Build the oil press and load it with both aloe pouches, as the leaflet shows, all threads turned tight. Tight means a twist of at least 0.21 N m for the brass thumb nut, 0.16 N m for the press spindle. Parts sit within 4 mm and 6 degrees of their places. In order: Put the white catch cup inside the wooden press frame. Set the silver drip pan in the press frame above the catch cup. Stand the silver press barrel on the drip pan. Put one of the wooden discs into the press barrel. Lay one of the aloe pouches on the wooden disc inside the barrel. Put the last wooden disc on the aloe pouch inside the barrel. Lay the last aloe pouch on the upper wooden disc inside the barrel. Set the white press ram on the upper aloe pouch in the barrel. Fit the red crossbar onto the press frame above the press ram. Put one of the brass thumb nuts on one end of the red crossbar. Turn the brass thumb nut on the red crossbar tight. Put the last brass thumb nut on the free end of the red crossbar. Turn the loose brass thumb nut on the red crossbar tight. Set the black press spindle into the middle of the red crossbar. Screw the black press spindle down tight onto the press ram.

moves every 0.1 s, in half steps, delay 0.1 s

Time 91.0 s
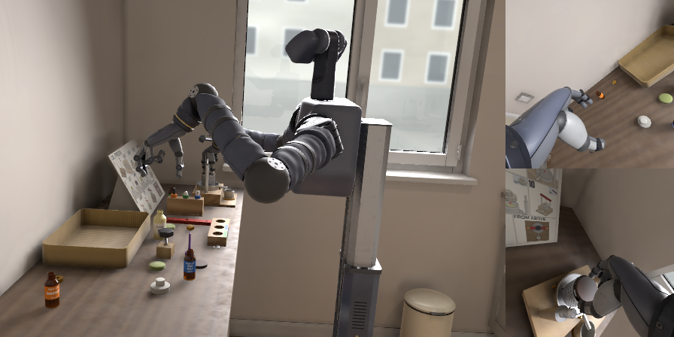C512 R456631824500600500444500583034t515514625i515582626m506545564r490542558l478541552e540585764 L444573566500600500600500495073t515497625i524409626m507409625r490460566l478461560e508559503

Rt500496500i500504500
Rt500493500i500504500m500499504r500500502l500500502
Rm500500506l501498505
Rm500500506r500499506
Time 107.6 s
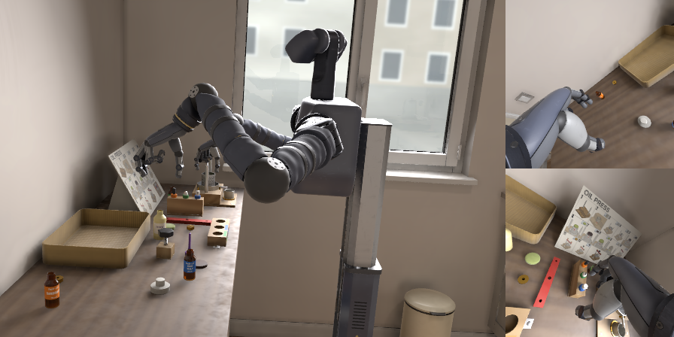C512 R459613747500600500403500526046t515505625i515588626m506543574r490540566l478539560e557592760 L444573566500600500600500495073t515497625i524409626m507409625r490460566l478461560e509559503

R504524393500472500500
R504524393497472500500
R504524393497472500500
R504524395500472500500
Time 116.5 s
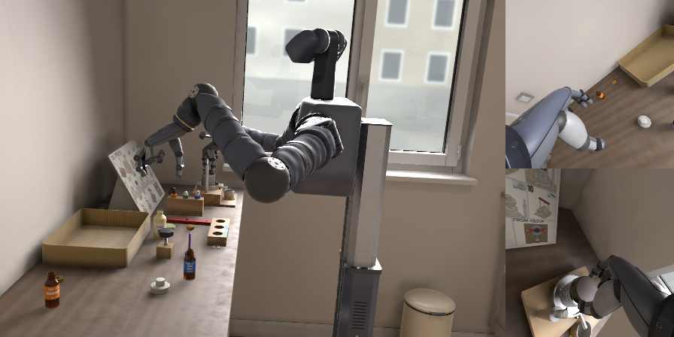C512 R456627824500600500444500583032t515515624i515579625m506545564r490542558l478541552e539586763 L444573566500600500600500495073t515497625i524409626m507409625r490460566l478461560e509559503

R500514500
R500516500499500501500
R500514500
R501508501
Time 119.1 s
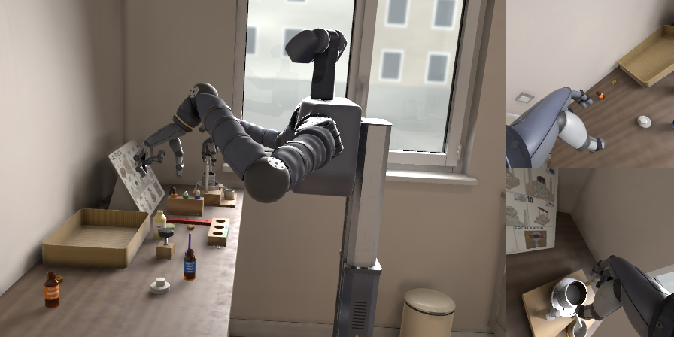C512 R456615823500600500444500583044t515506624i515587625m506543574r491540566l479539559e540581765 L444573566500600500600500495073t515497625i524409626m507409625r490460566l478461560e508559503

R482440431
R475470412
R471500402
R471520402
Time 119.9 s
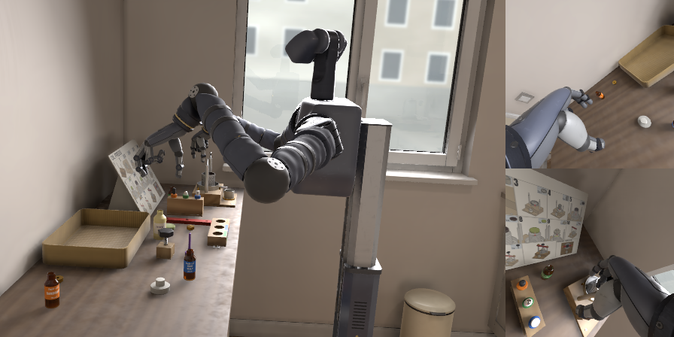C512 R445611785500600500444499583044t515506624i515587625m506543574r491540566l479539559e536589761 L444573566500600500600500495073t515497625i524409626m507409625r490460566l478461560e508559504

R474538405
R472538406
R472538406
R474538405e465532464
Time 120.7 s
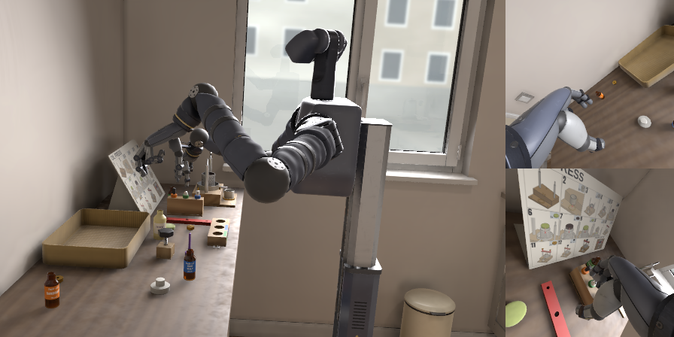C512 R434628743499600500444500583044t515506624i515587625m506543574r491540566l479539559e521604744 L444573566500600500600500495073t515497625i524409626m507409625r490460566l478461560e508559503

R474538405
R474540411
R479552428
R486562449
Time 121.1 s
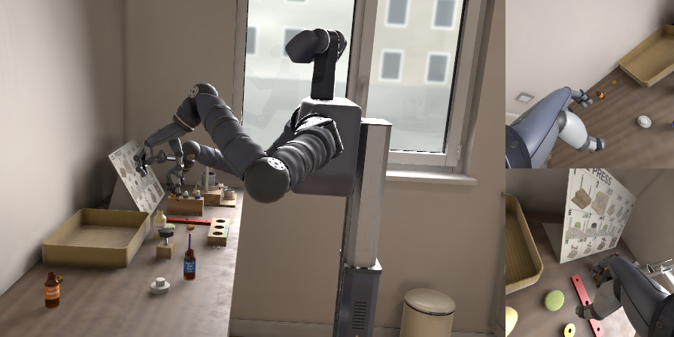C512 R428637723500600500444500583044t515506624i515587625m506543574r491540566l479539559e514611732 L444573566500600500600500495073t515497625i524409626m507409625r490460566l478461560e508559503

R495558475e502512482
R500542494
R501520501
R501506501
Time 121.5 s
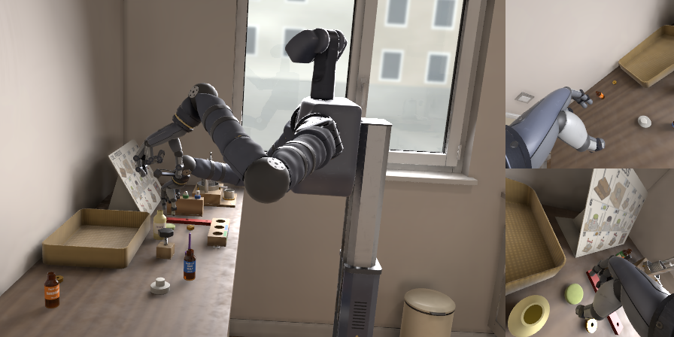C512 R427648718500600500444500583044t515506624i515587625m506543574r491540566l479539559e515613729 L444573566500600500600500495073t515497625i524409626m507409625r490460566l478461560e509559503

hold
hold
R500512500
R500526500
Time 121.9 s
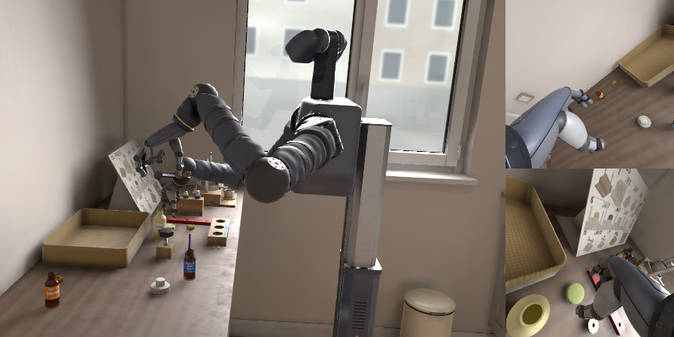C512 R427648718499600500444500583044t515506624i515587625m506543574r491540566l479539559e515613729 L444573566500600500600500495073t515497625i524409626m507409625r490460566l478461560e509559503

R501536501
R499540501
R500540500
R501538499t500503500i500496500
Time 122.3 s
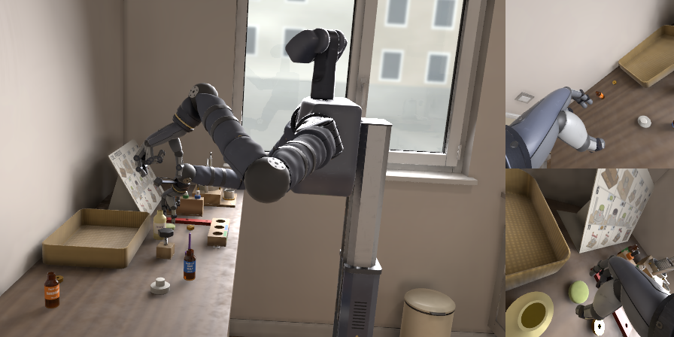C512 R426656719500600500444500583044t515506624i515587625m506543574r491540566l479539559e516615727 L444573566500600500600500495073t515497625i524409626m507409625r490460566l478461560e509559503

R500532500t500511500i500488500
R500526500
R500514500t501501500i501498500
Rt501504499i501496499m500500498r499501498l500501498
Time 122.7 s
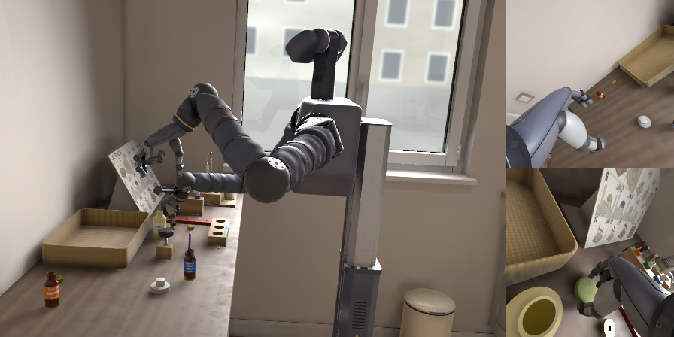C512 R426663719500600500444500583031t515514625i514578626m506543574r491540566l479539559e517616726 L444573566500600500600500495073t515497625i524409626m507409625r490460566l478461560e509559503

Rm500500497r500500497l501500497
Rt500506500i500494500m500500497r500500497l501500497
Rm500500497r500500497l500500498
Rt500506500i501494500m500500497r500500497l500501498
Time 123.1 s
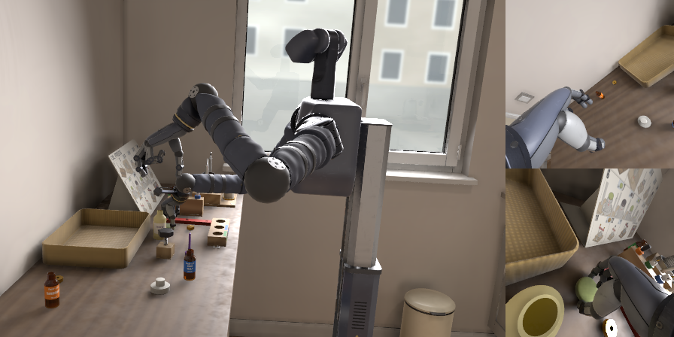C512 R426663719499600500444500583031t515515624i515577625m506543571r490540563l479539556e517616726 L444573566500600500600500495073t515497625i524409626m507409625r490460566l478461560e509559503

Ri501493499m500500497
Rr500501498l500501498
hold
hold
R500482500
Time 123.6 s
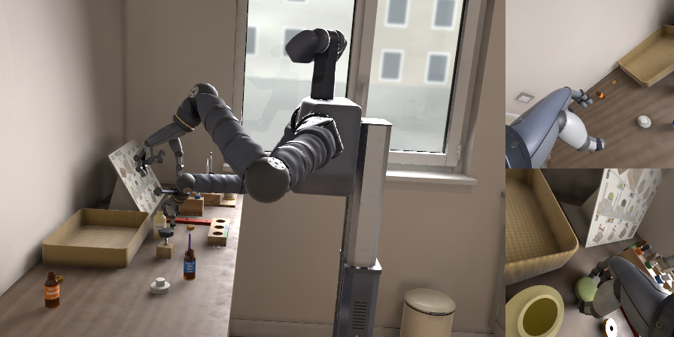C512 R426663719500600500444500583030t515515625i515576625m506543567r490541560l479540554e517616726 L444573566500600500600500495073t515497625i524409626m507409625r490460566l478461560e509559503

R503460503
R504436516e494484525
R507422530e496476535
R514420551
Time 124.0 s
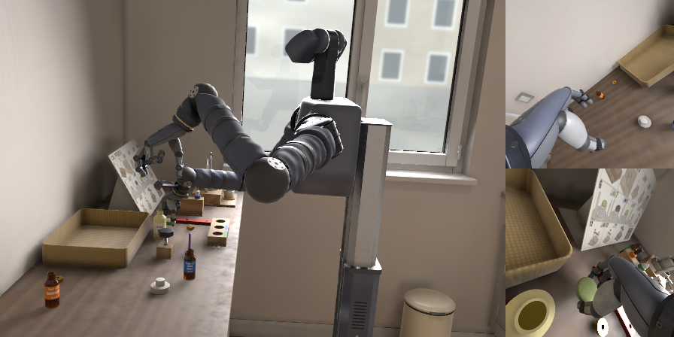C512 R427653721499600500444500583030t515515625i515576625m506543567r490541560l479540554e517613731 L444573566500600500600500495073t515497625i524409626m507409625r490460566l478461560e509559503

R519426568
R522430577
R523430578
R522432577
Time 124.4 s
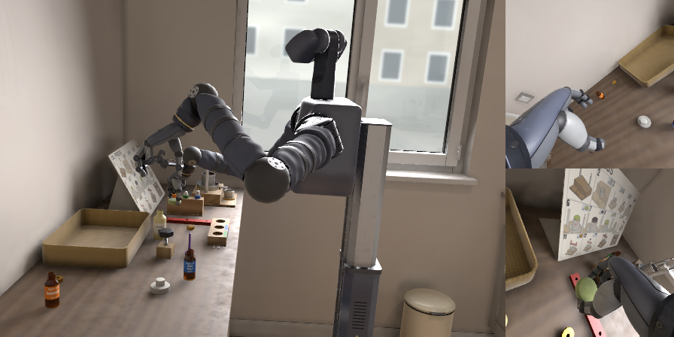C512 R431636735499600500444500583030t515515625i515576625m506543567r490541560l479540554e521606742 L444573566500600500600500495073t515497625i524409626m507409625r490460566l478461560e509559503

R522432577
R521432578
R521432578e517456545
R522434579e521454544
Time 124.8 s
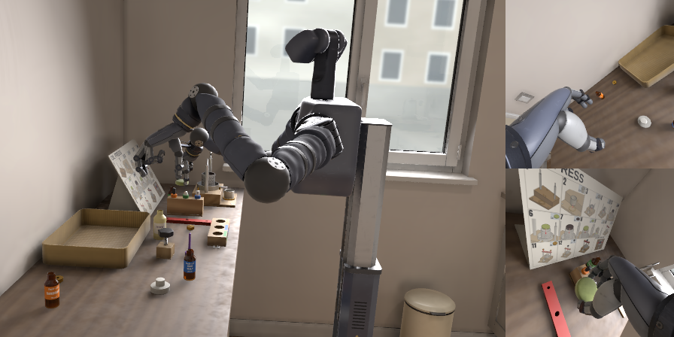C512 R436621752500600500444500583030t515515625i515576625m506543567r490541560l479540554e525598752 L444573566500600500600500495073t515497625i524409626m507409625r490460566l478461560e509559503

R523438584501500499500
R525446588
R526452589
R526458592
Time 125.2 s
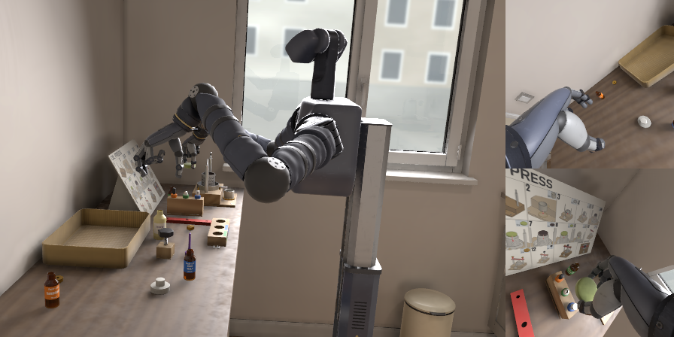C512 R441609771500600500444500583030t515515625i515576625m506543567r490541560l479540554e531589759 L444573566500600500600500495073t515497625i524409626m507409625r490460566l478461560e509559503

R526464595
R528470596
R528476599
R528484599
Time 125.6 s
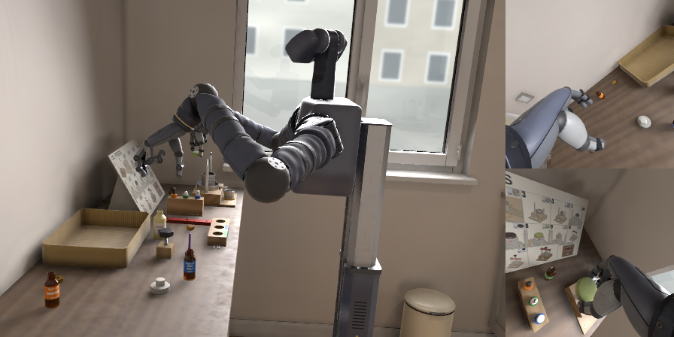C512 R447601792500600500444500583030t515515625i515576625m506543567r490541560l479540554e536582764 L444573566500600500600500495073t515497625i524409626m507409625r490460566l478461560e509559503

R528494599
R528510596
R526532592
R521558575
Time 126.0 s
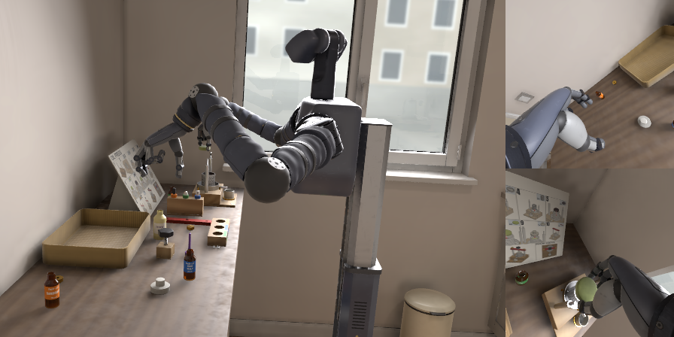C512 R453602814500600500444500583030t515515625i515576625m506543567r490541560l479540554e538578766 L444573566500600500600500495073t515497625i524409626m507409625r490460566l478461560e509559503

R515580555
R510592533
R503590514
R500570503
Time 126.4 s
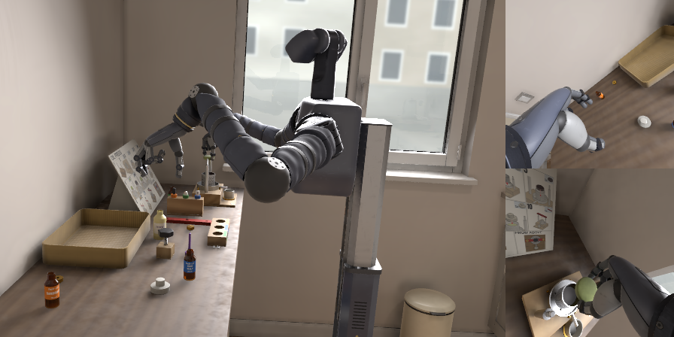C512 R456619825500600500444500583030t515515625i515576625m506543567r490541560l479540554e538584764 L444573566500600500600500495073t515497625i524409626m507409625r490460566l478461560e509559503

R501544499
R501520499
Rt501507499m500501499r499501499
hold
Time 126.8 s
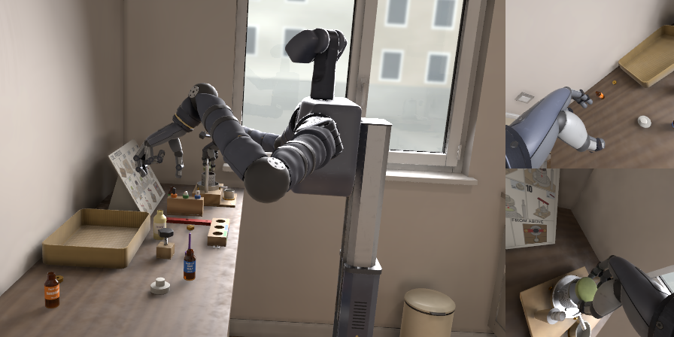C512 R456627825500600500444500583030t515515625i515576625m506543567r490541560l479540554e538586763 L444573566500600500600500495073t515497625i524409626m507409625r490460566l478461560e509559503

hold
hold
R500506500
R499514499499500501500
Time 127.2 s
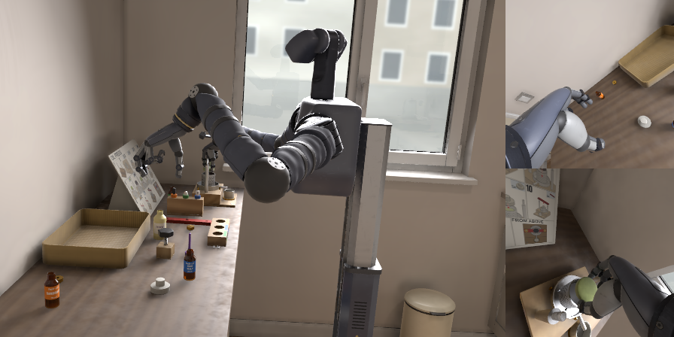C512 R456628825500600500444500583030t516515624i515576625m506544566r490542559l478540553e538586762 L444573566500600500600500495073t515497625i524409626m507409625r490460566l478461560e509559503

R499518499
R500514500
R500508500
Rt500505500i500496500
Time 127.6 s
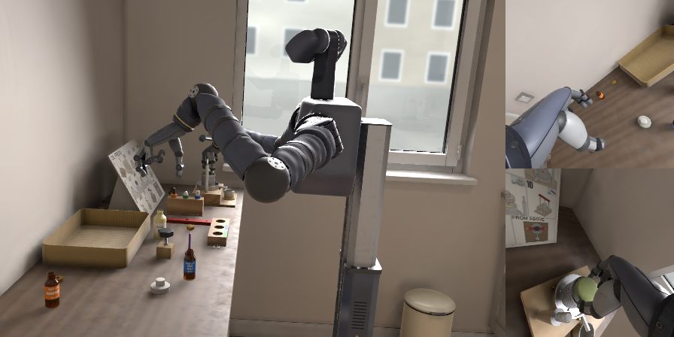C512 R456631825500600500444500583030t516515624i515576625m506544566r490542559l478540553e538588762 L444573566500600500600500495073t515497625i524409626m507409625r490460566l478461560e509559503

Rt500502500i500499500
Rt500499500i500501500
Rt500498500i500502500
Rt500496500i500503500
Rt500496500i500504500
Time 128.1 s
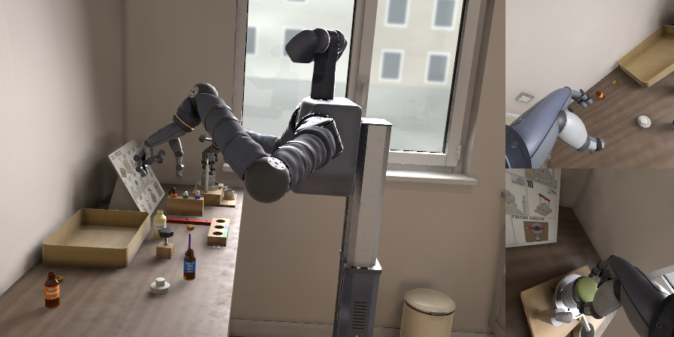C512 R456631825500600500444500583034t515513624i515579625m506544566r490542559l478540553e538588762 L444573566500600500600500495073t515497625i524409626m507409625r490460566l478461560e509559503

Rt500495500i500506500m500499504r500499503l500500502
Ri500505500m500499505r500498503l500500503
Rm500500506r500498504l500500503
Rr500499503
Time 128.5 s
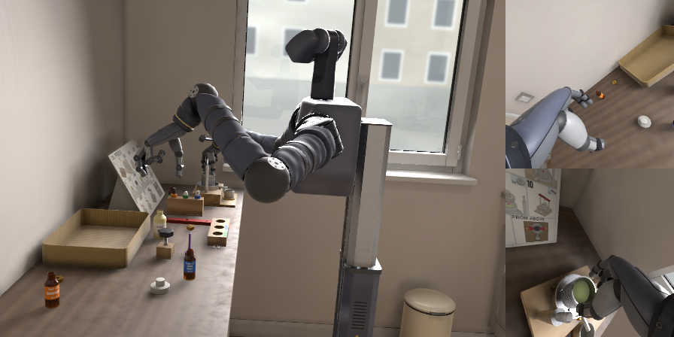C512 R456631825500600500444500583041t515508624i515585626m506543571r490540562l478540556e538588762 L444573566500600500600500495073t515497625i524409626m507409625r490460566l478461560e509559503

Rl500500502
Rm500500501r500500502
hold
Rm500500501r500501502
Rl501499501
R500496500
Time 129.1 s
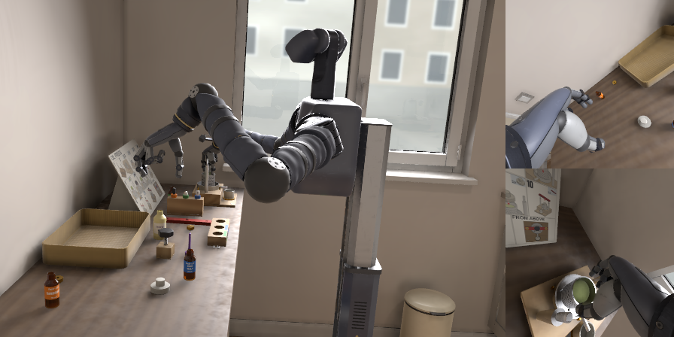C512 R456631825500600500444500583042t515508624i515586625m506544574r490540566l478540558e538588762 L444573566500600500600500495073t515497625i524409626m507409625r490460566l478461560e509559503

R500482500e504488507
R501460499
R501432496
R500410489500498500500
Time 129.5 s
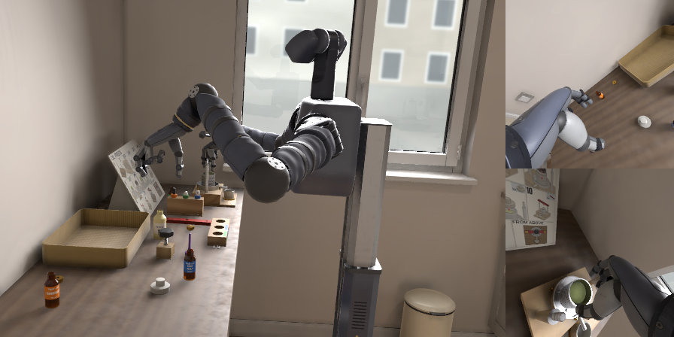C512 R456623824500600500444500583042t515508624i515586625m506544574r490540566l479539559e539584764 L444573566500600500600500495073t515497625i524409626m507409625r490460566l478461560e509559503

R499400473500494500500
R497406455499490499500t500503500i500496500
R496426431499486499500t500511500i500488500
R494450411500482500500t500511500
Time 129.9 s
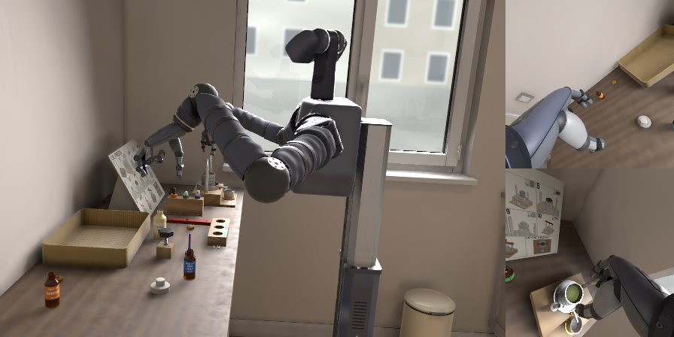C512 R455603815500600500439500579036t515511625i515581626m506544574r490540566l479539559e542578767 L444573566500600500600500495073t515497625i524409626m507409625r490460566l478461560e509559503

R494476400500478500500t500502500i501498500
R494496394499476499500t500505499i501495499m500500497r500500497l500500498
R492510392497476500500t500502500i500498500m500499500r500499500l500500501
R491518391497478500500t499503500m500500501
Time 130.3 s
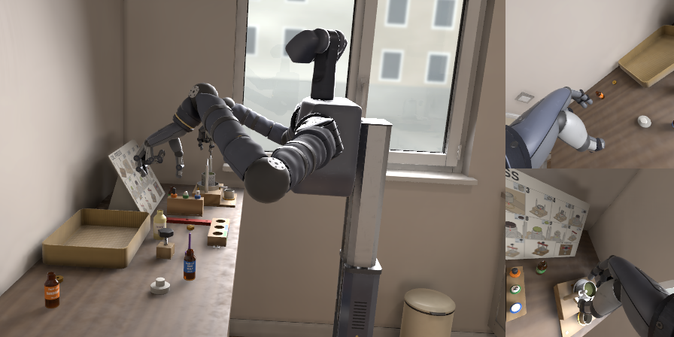C512 R454600792500600500426500567025t515519624i516573625m506544573r490540565l478539558e546582765 L444573566500600500600500495073t515497625i524409626m507409625r490460566l478461560e508559503

R492520392499478499500t500503500i500497500m500500501r500500501l501500501
R492518392500476500500t500501500i499500500m500500501e506518492
R492518392499476501500i500501500e501514493
R494518394497478500500
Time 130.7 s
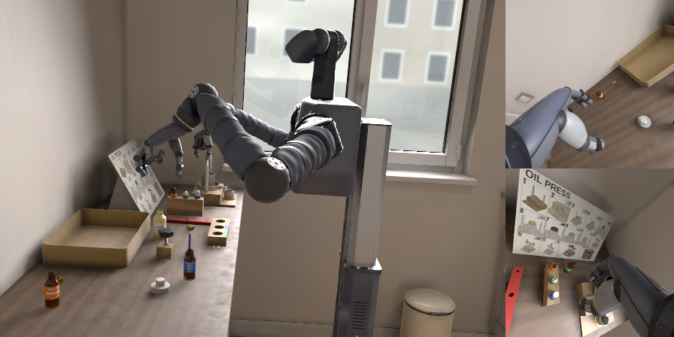C512 R452604768500600500416499554023t515520624i515573625m506543574r490540566l479539559e547587763 L444573566500600500600500495073t515497625i524409626m507409625r490460566l478461560e508559503

R494518394499478499500
R492516392499476499500
R492516392499476501500
R492516392499478501500
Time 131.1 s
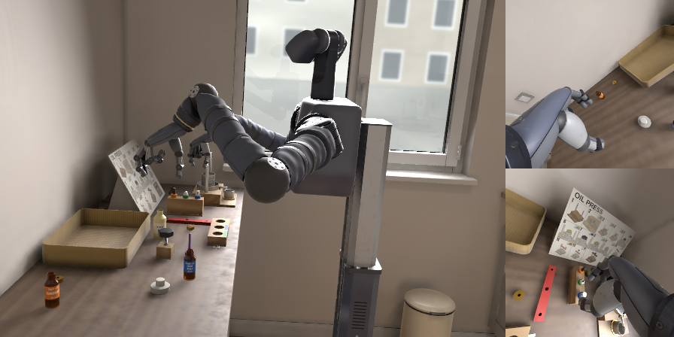C512 R451608745500600500408500538023t515520624i515574625m506543575r490540566l479539559e544590761 L444573566500600500600500495073t515497625i524409626m507409625r490460566l478461560e508559503

R492518392499478499500
R494516394499476499500
R494516394499476501500
R492518392499478501500
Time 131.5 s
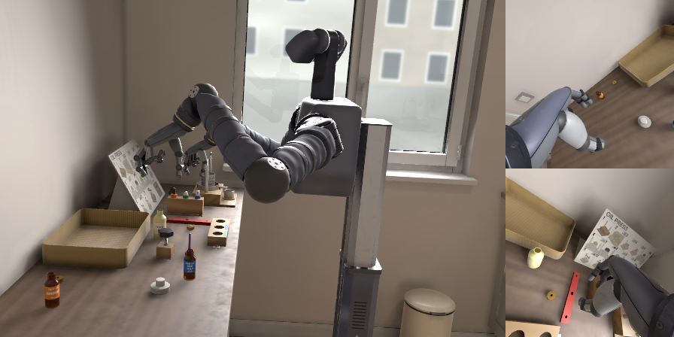C512 R449612721500600500402500521023t515520624i515574625m506543575r490540566l479539559e535597756 L444573566500600500600500495073t515497625i524409626m507409625r490460566l478461560e508559503

R492518392500478500500
R494516394500476500500
R492516395500476500500
R492516395499478499500
